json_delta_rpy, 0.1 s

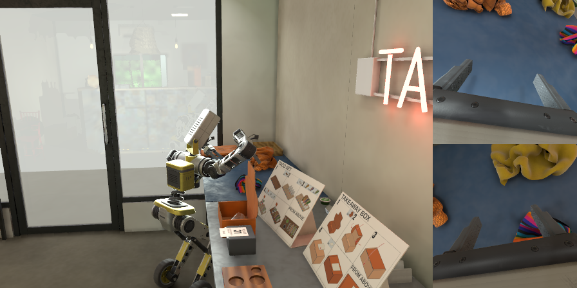R 324 -311 157, 45 -35 -82, -61 -79 0, 89. L 365 94 85, 32 -75 -58, -85 -50 17, 110. Base. Camera -1329 -1705 757, 66 71 -22, 73 -68 -2

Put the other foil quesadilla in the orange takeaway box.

{"right": {"position": {"x": -1.3, "y": -27.5, "z": 4.0}, "rotation": {"roll": 0.0, "pitch": -0.3, "yaw": -2.4}}}
